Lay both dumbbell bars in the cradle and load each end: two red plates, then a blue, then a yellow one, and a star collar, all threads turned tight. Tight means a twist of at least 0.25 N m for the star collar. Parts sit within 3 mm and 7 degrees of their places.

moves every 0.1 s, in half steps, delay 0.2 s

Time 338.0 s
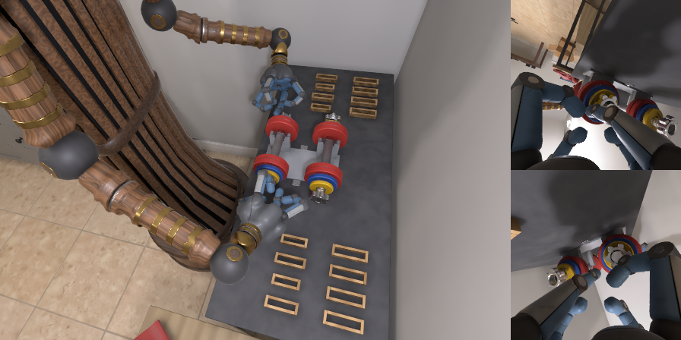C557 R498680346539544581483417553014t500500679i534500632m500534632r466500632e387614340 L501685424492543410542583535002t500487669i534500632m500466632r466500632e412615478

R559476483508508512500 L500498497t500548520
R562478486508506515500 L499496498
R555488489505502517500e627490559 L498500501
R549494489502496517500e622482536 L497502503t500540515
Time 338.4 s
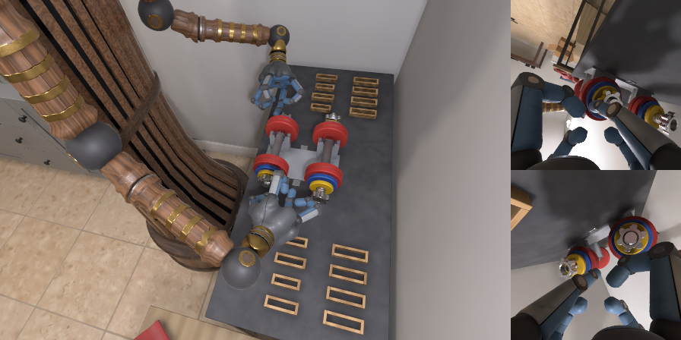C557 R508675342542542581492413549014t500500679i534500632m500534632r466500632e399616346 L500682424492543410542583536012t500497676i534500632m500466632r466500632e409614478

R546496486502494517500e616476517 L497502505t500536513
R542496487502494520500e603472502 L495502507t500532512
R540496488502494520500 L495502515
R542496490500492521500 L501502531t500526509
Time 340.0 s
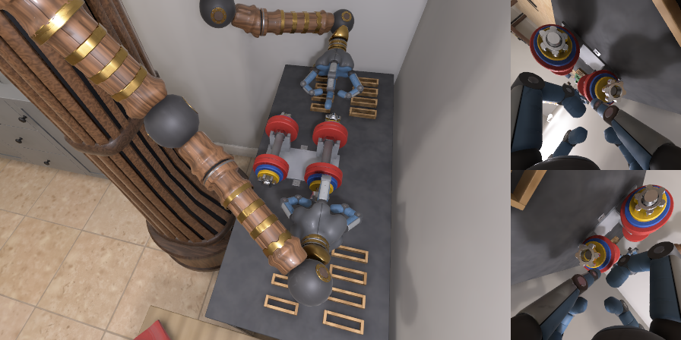C557 R526674337523547585512412545014t500500679i534500632m500534632r466500632e444605350 L545673421477546414514589544015t500500679i534500632m500466632r466500632e458612470

L502498499
hold
hold
hold
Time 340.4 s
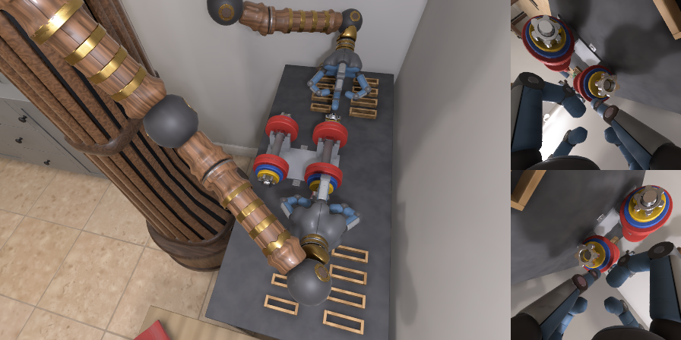C557 R526674337523547585512412545014t500500679i534500632m500534632r466500632e444605350 L548673420477547415513588545015t500500679i534500632m500466632r466500632e465610469

hold
R496498501 L497500500
R493496501 L497500500
R493496501 L497500500
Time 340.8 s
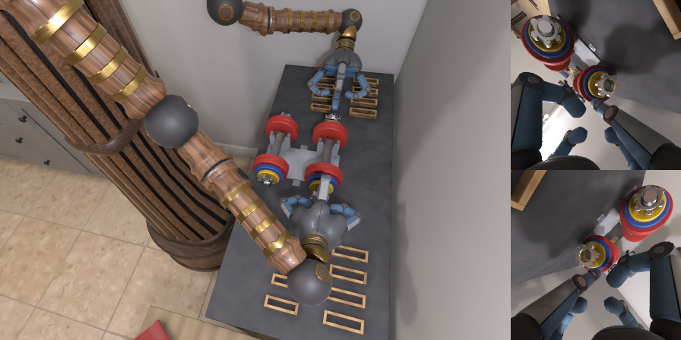C557 R526674337523547585512412545014t500500679i534500632m500534632r466500632e444605350 L548673420477547415513588545015t500500679i534500632m500466632r466500632e464610469

hold
hold
R508502506 L486504496
R521504511 L472510493
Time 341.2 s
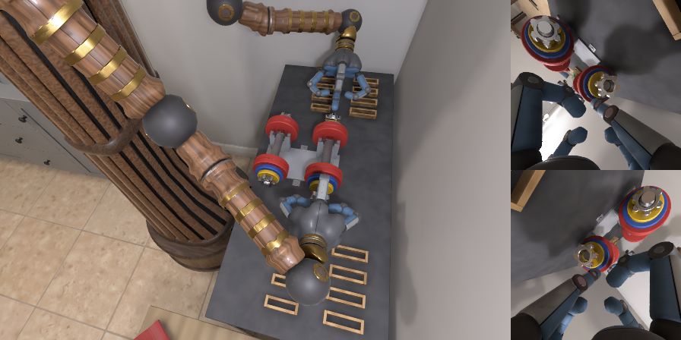C557 R525673337523547585512412545014t500500679i534500632m500534632r466500632e443606351 L548673420477547415513588545015t500500679i534500632m500466632r466500632e464610469

R529510512 L471518491
R532516506 L479524492
R518520503 L492522494
R503520503 L500518497
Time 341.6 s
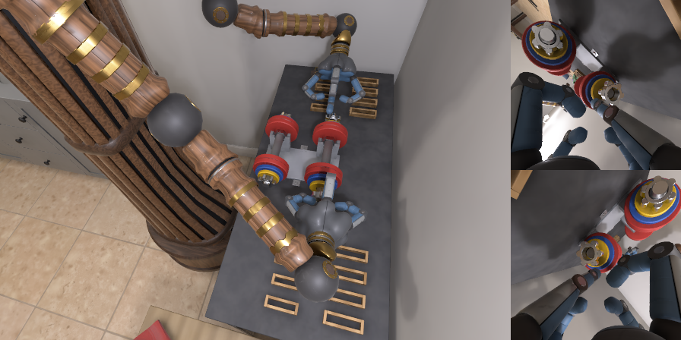C557 R530675339523547585512411545014t500500679i534500632m500534632r466500632e446604350 L543676419477547415513588546015t500500679i534500632m500466632r466500632e460611469

R491520502 L491516502
R493514501 L480518504500500500500t500499499
R500514500 L478524506t500506503
R510520499 L484526503t500503501
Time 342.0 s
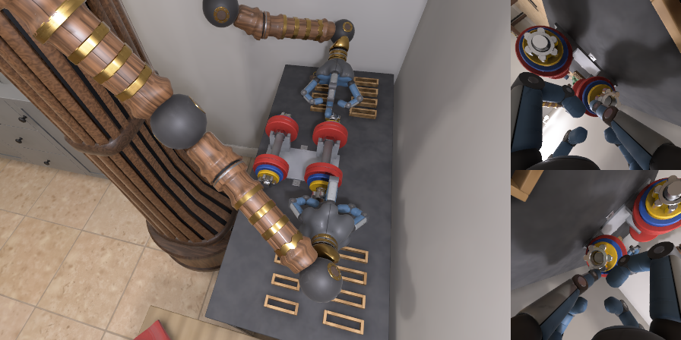C557 R532680339523547585512411545012t500502678i534500632m500534632r466500632e449602347 L542680418477547415513588545011t500496677i534500632m500466632r466500632e461611469

R511524498 L493526501t500505502
R507526499t500496502 L503526497t500505502
R496526501 L512522495
R488524505t500496502 L517520493t500504502
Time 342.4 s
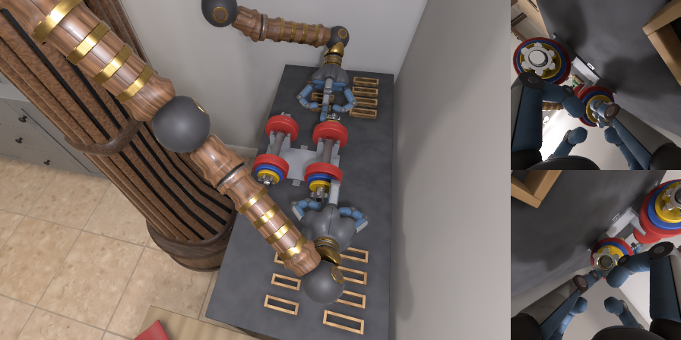C557 R534684339523546585512411545011t500503677i534500632m500534632r466500632e452600343 L540686419477547415512589545012t500498677i534500632m500466632r466500632e460611470

R480520507t500496502 L523514493
R473516508 L527508492t500501501
R468512509t500497501 L532502491t500501501
R465506512 L535496491
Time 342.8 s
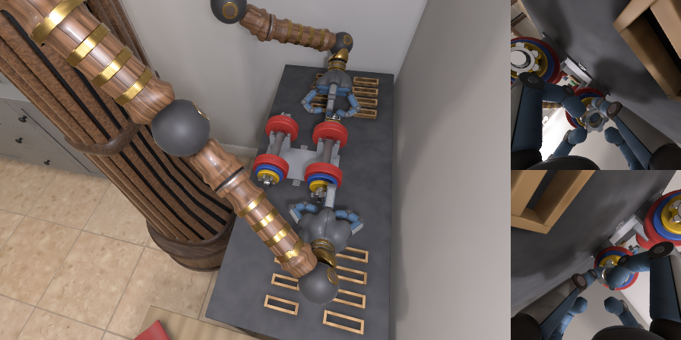C557 R531690340523547585512412545015t500499679i534500632m500534632r466500632e452600341 L544691417476546415512589545018t500503680i534500632m500466632r466500632e467609469

R464498510 L532490491t500497499
R462492512t500501499e474514525 L527484492t500496498
R467484511t500501499 L520478493t500495497
R472478511t500501500 L514474495
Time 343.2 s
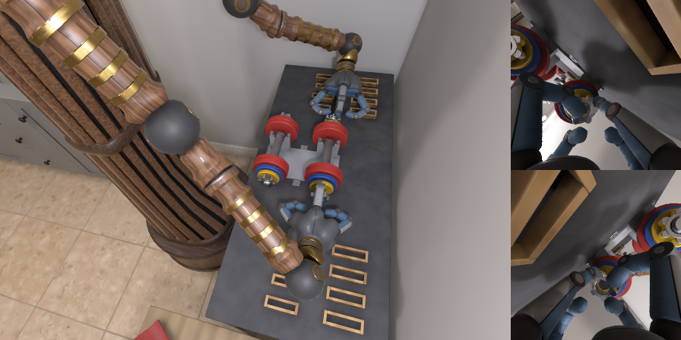C557 R524691342523547585512412546019t500496681i534500632m500534632r466500632e445604345 L551690415476546415512589545019t500504681i534500632m500466632r466500632e477605469

R480476507t500505498 L506472498t500495497
R486474505 L499470498
R494472502 L490472501t500495498
R501472502t500505497 L483474502
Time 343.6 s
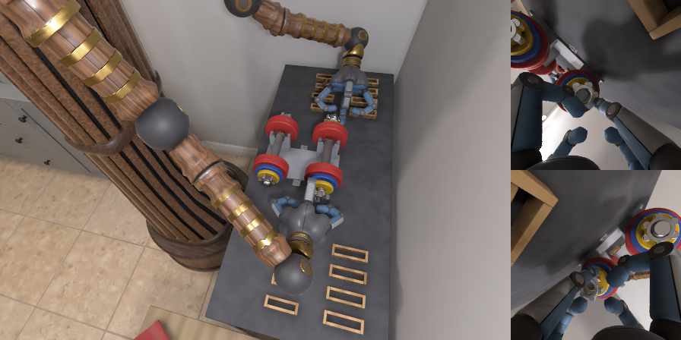C557 R519687344523548585513412546018t500496681i534500632m500534632r466500632e438608351 L554685414477547415513588545016t500501679i534500632m500466632r466500632e478604468

R510472499t500505497 L477478504
R519474497 L470482505
R527480495t500503499 L464490508t500499499
R530486492t500502499 L464496508t500499499
